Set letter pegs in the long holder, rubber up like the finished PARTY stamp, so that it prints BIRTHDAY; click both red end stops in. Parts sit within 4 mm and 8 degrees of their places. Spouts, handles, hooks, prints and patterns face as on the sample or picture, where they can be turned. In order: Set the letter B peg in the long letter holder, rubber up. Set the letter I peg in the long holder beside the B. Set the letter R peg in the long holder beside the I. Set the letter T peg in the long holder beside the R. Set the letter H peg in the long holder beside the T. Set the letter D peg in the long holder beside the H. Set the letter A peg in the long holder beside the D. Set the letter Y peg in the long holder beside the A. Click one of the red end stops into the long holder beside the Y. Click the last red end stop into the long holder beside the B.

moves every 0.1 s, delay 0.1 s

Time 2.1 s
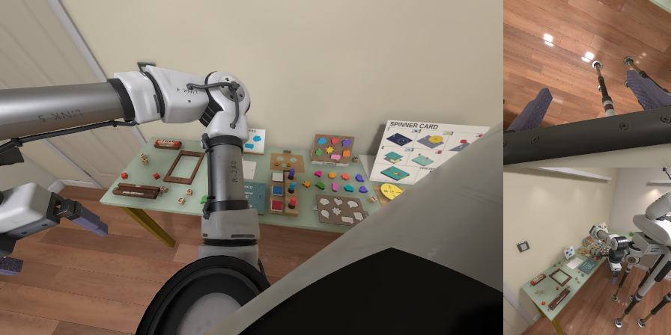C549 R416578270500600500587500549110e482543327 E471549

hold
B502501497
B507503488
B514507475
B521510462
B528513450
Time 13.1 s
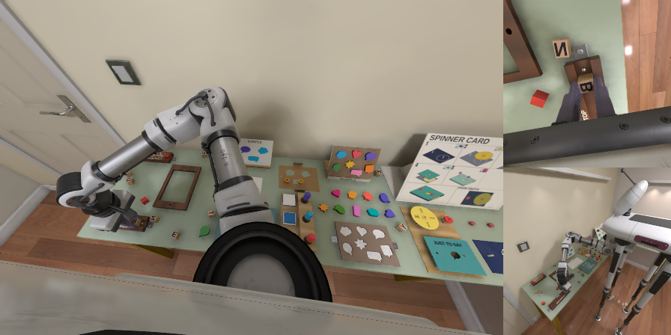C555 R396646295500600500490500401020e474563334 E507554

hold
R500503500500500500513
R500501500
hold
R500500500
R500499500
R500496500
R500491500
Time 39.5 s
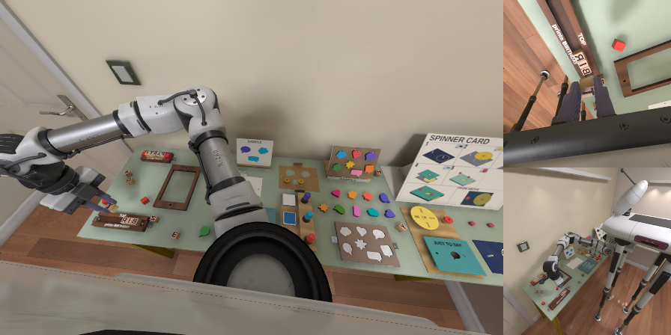C555 R388622297515599496524500597020e467560331 E507554

R486541498500490501500
R496535500500495501500
R499524500
R500512500
R501504500500500500500
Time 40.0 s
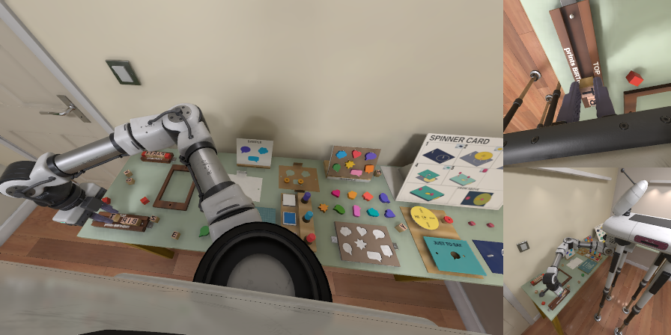C555 R382638296515599498511500599020e458570328 E507554

hold
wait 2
R500504501
R500509501
R500512500
R501511500
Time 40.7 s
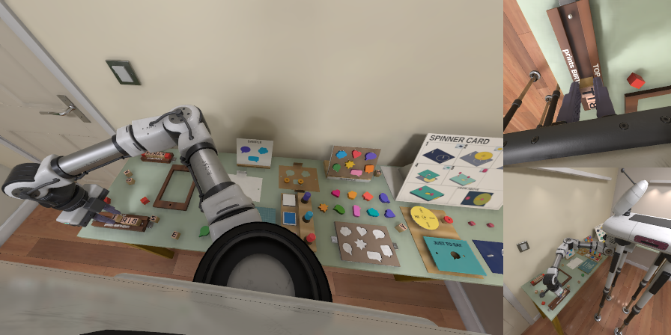C555 R382640296515599498511500599020e458571328 E507554

R501510500
R501509500
R500509500
R500509500
R500507500
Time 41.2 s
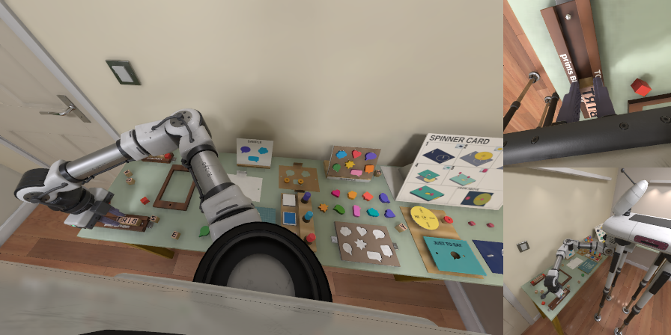C555 R382645296515599498511500599020e458573328 E507554

hold
hold
R500502500500499500513
R500501500
R500500500
hold
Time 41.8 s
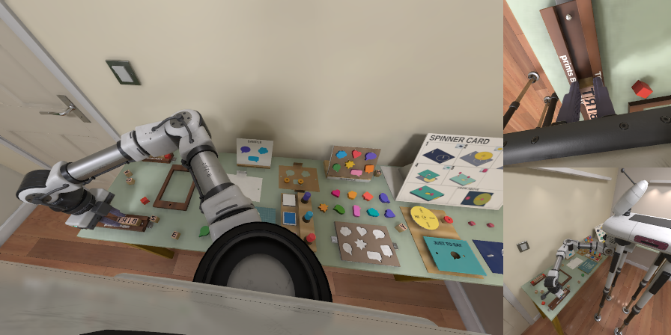C555 R382646296515599498510500600020e458574328 E507554

R500499500
R500497500
R500491500
R501483501
R505470501500501500500
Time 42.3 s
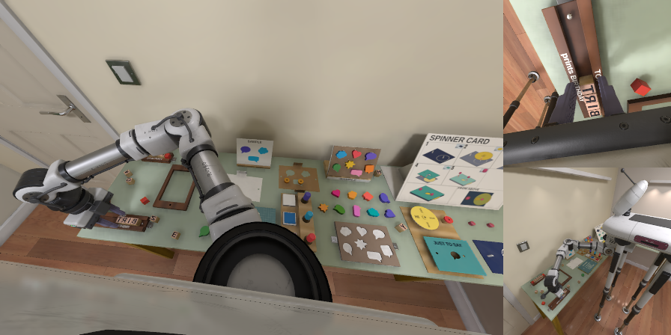C555 R382643296515599498510500600033e458573328 E507554

R513459502500503500500
R528457506499505500500
R542461509498508501500
R552471511497511501500
R557479511496514502500e564487513
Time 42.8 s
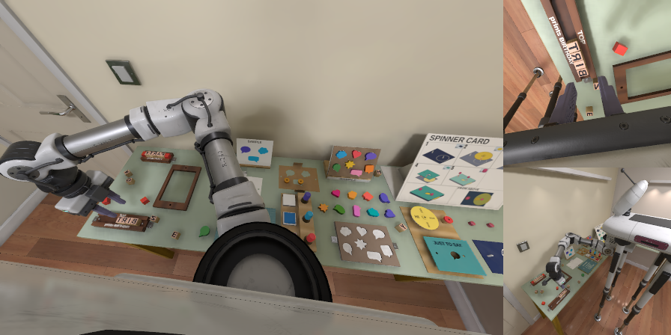C555 R396624299513599496519502598033e470563332 E507554

R558487511496517502500
R557492511496519503500
R555496511495522503500
R553498510494523504500
R552499511495524505500
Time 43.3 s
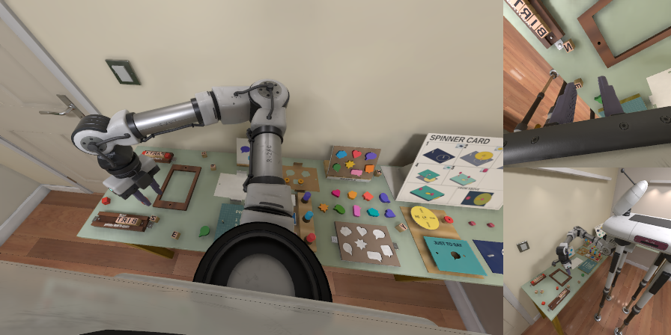C555 R425618304504599485550511586033e506560336 E507554

R552500511496524505500
R552500510497524505500
R552500510497524505500
R552500511497524506500
R552500512498524506500
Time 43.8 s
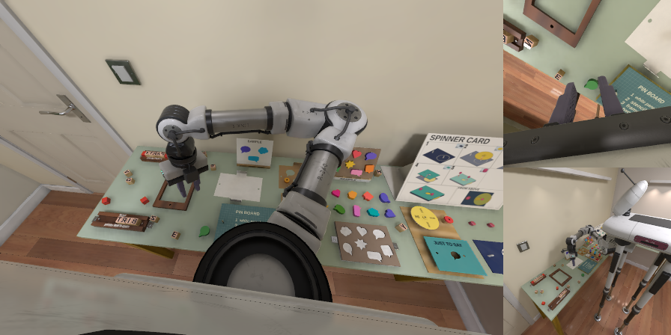C555 R451618310487597481579522557033e546565324 E507554

R552500512499524506500
R552500512499524506500
R552500512500524506500e549515428
R552500513500524506500e540513426
R553499513501524506500
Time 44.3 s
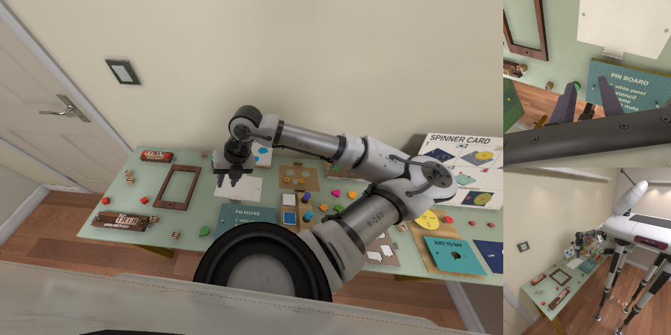C555 R478618316468594490593533518033e578573291 E507554

R553499513501524506500
R553500512502524506500
R553500513503524505467
R554500513503524505500
R554499513503524505500
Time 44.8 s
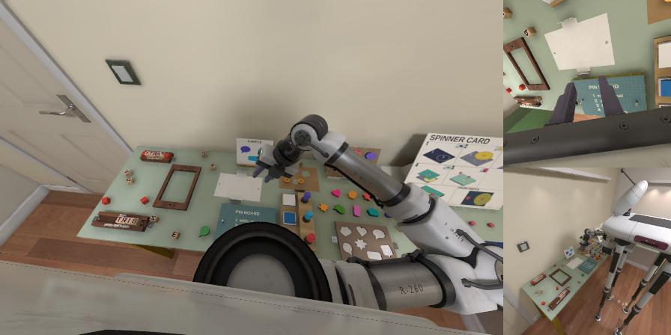C555 R506618323458590510588544480033e588583253 E507554

R555500512504524505500
R555500512505524504500
R555500513505525503500
R555499513505525503500
R556499512505524503500
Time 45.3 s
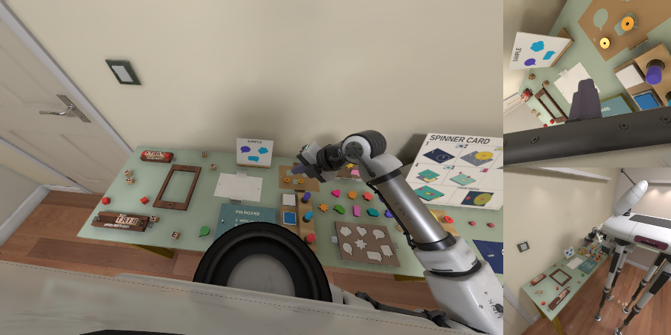C555 R534617329460585535568553449000e585590227 E507554

R557499511506524503500
R557500512506524502500
R558500511506524502500
R558499511506524501500
R558499510507524500500
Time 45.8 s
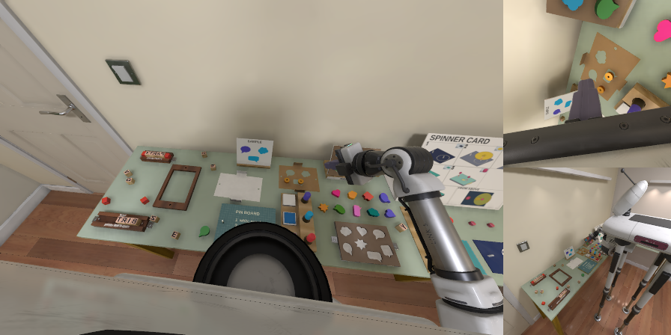C555 R564617335476578558538562432000e580595215 E507554

R558499510507524499500
R559499510507524499500
R560499509506523499500
R561500509506522499500
R562502509505520498500
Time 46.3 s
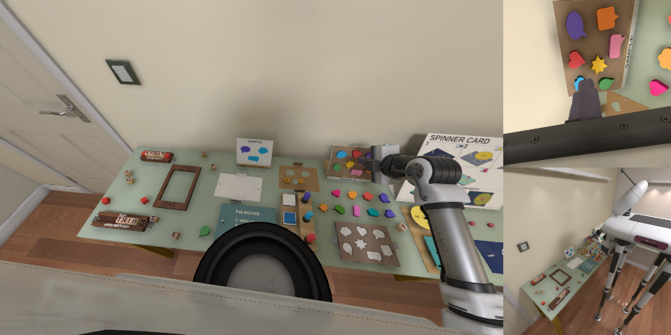C555 R595616340504571571509570429000e579597212 E507554

R562506509504517498500
R560513508503513498500
R556521508503511498500
R540531506502508498500
R523537504501505499500
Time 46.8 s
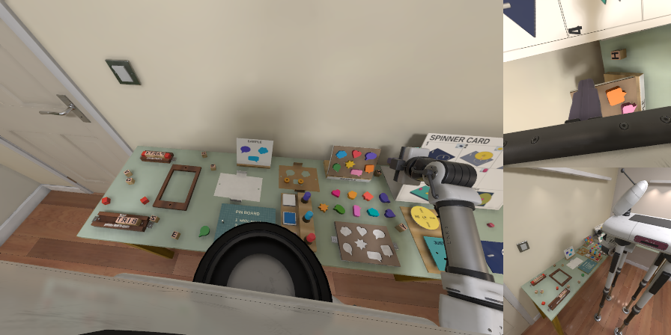C555 R626623344524566572493575434000e580600218 E507554

R509532502
R502522501
R499511500
hold
hold
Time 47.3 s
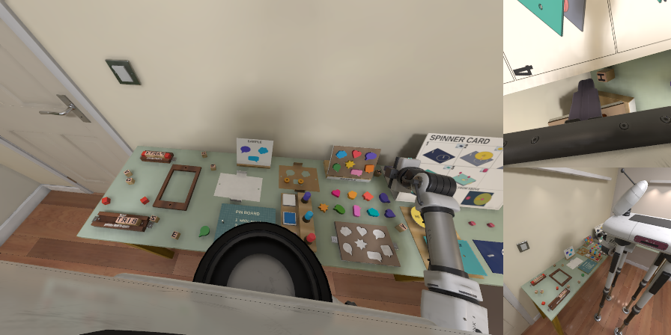C555 R630635344526565571491575434000e579607220 E507554

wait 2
R499503504500501499500
R499506508500502498500
R499510512500503497500
R500513515500503497500
R502516517500502498500
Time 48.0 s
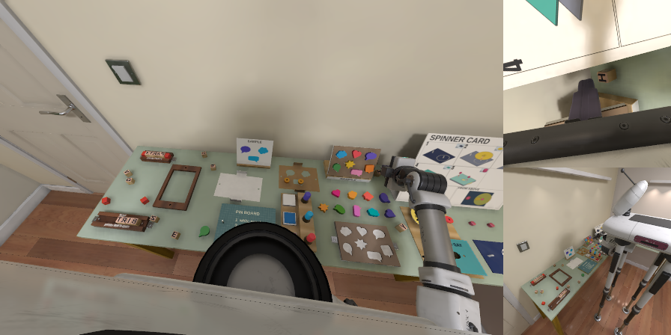C555 R629637347529565570492575435000e579608222 E507554

R505516516
R506513512
R504508508
R501504504
hold
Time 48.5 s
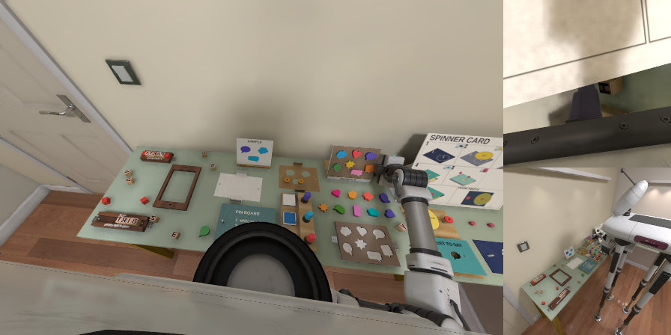C555 R631644354532564570492575435000e580611229 E507554

R500501499
R500501498
R499502495498500500500
R498502491496500501500
R496502487493499502500
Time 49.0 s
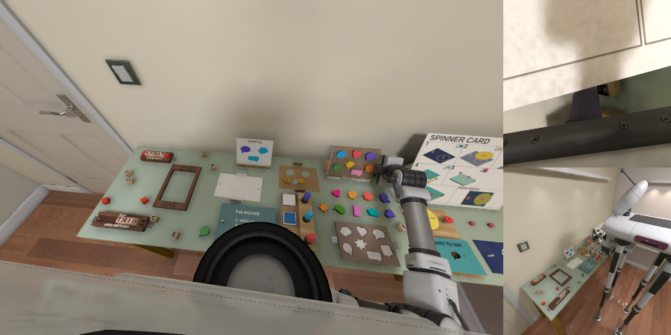C555 R631645354532565569492575434000e580611228 E507554

R495502483489499502500
R494503481485499503500
R494503480483499504500
R494502481482499504500
R495503482482499504500
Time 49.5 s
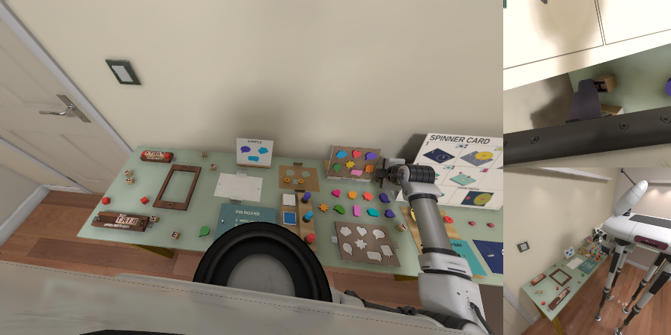C555 R629646345528579555490559420000e583602227 E507554

R495502484484499504500
R496501486486499504500
R497500490490500503500e504490510
R498500494493500502500e502495507
R499497498495500501500
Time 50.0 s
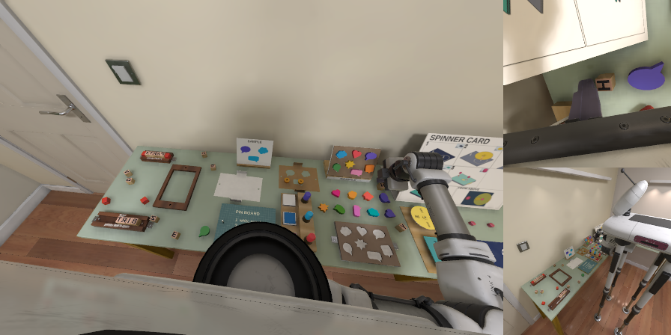C555 R626647337522592532488536407000e586592232 E507554

R500492500495500501500
R500488499493500501500
R499486497490499502532
R497486492486500503500
R494487489484500503500
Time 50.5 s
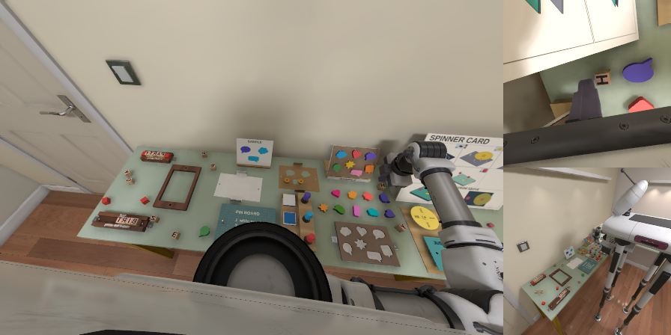C555 R626643336519596521488523404000e588587237 E507554

R493491488485500503500
R494495489487500502500
R497499493
R499500498497500501500
R499500500
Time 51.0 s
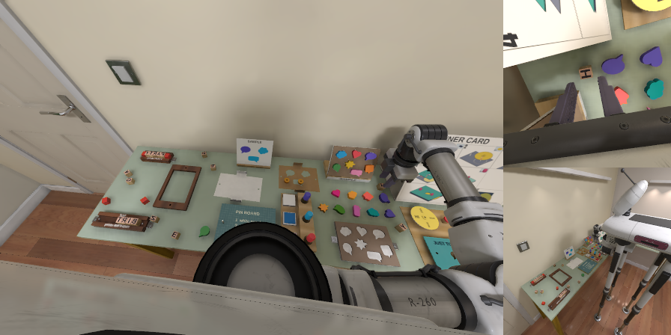C555 R623639331515599499487501401032e589579245 E507554

hold
hold
hold
R503503500500502500500
R505508501500504500500
R505515501
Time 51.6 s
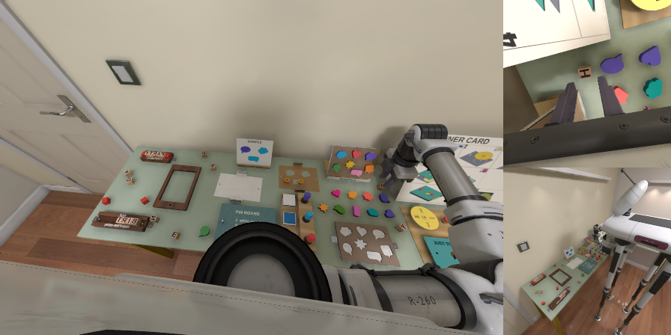C555 R623639331514599498486500401032e589579245 E507554

R504519501
R502516500
R501511500500500499468
R500506500
hold
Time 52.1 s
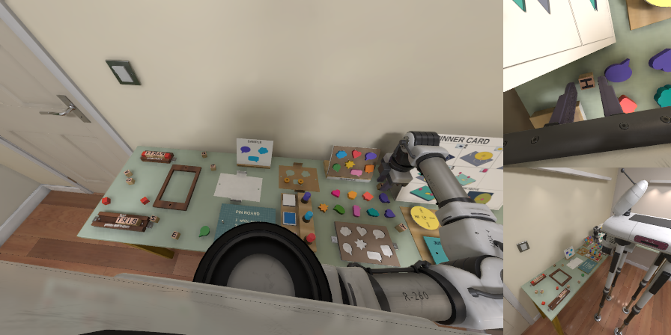C555 R625647331515599497484500401032e589582247 E507554

hold
R500500500
hold
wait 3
R500493500
R499484500
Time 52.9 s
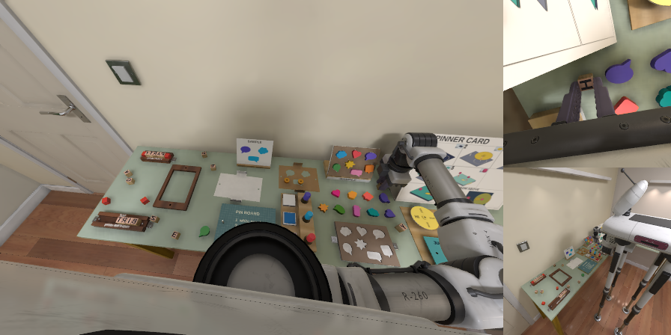C555 R625647331515599497484500401020e589583247 E507554

R496469500
R489458499e502483494
R474455498
R458459498
R446468498500500501500
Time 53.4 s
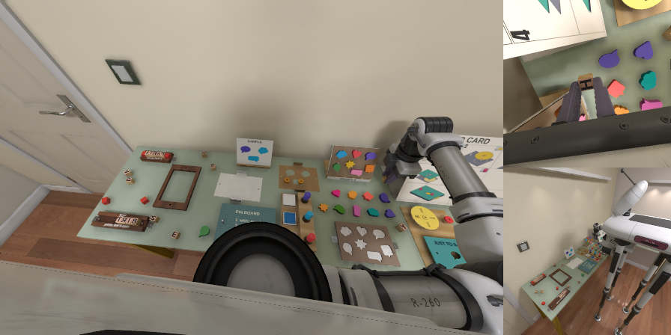C555 R620631331515599498484500401020e589575244 E507554

R440477497
R436486497
R434491497
R433496497e500498505
R434498497500499500500e500491507
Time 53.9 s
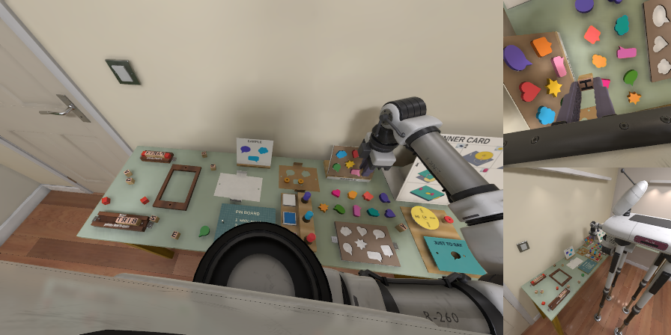C555 R589620329515599498484500401020e588569241 E507554

R433500496e499482511
R433500496e499482517
R433501495
R433501496
R433501495500499501500
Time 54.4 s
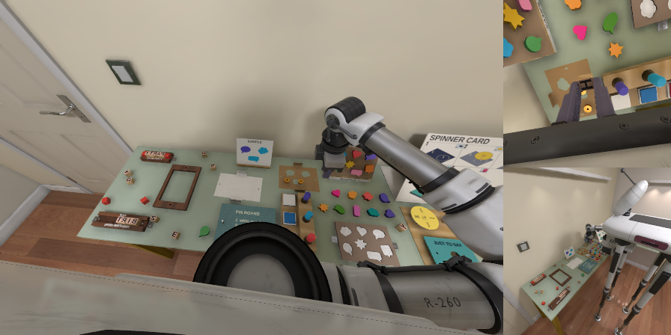C555 R555619327516599498485500401020e588563248 E507554

R433500494
R434500494
R434500493
R434501493500499501500
R434500492
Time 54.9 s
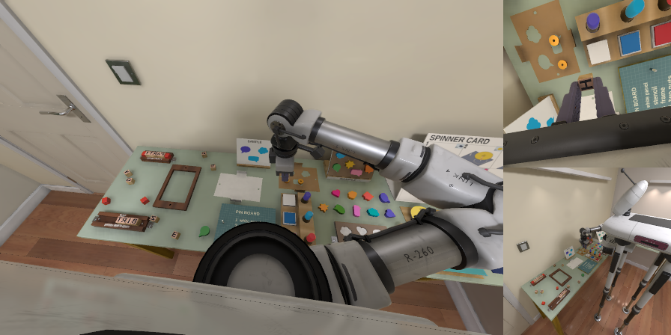C555 R521619324515599498485500401020e584558270 E507554

R434500492
R434500491
R434501490
R435500490500499500500
R435500490e443501556
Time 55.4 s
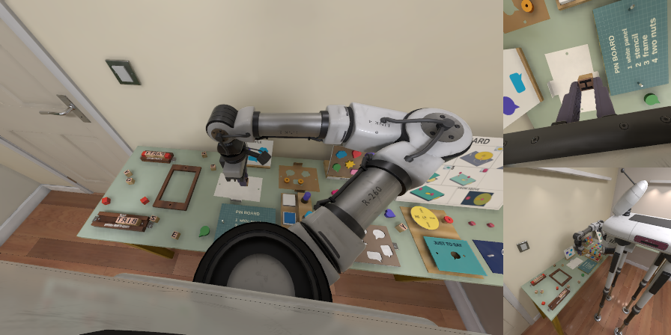C555 R487619319515599498486500401020e566553302 E507554

R435500489e440506551
R435500488e435504544
R435500488500499501500
R435500487
R435500487
